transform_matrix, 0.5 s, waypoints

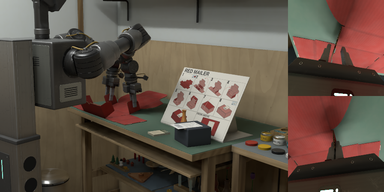R 607 -35 51, 12 -4 -99, -24 -97 1, 2. L 643 184 55, -15 3 -99, -23 -97 0, 32. Base. Camera -1100 -1497 530, 76 62 -19, 63 -77 0
right matrix: 0.964 -0.237 0.124 0.607 -0.234 -0.971 -0.038 -0.035 0.129 0.008 -0.992 0.051; gripper: 0.002
left matrix: 0.963 -0.228 -0.145 0.643 -0.225 -0.974 0.035 0.184 -0.149 -0.001 -0.989 0.055; gripper: 0.032
base: 0.000 0.000 0.000

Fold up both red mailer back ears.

right matrix: 0.709 -0.232 0.666 0.572 -0.166 -0.973 -0.162 -0.026 0.685 0.004 -0.728 0.060; gripper: 0.000
left matrix: 0.959 -0.229 -0.168 0.622 -0.226 -0.973 0.038 0.189 -0.172 0.002 -0.985 0.046; gripper: 0.000
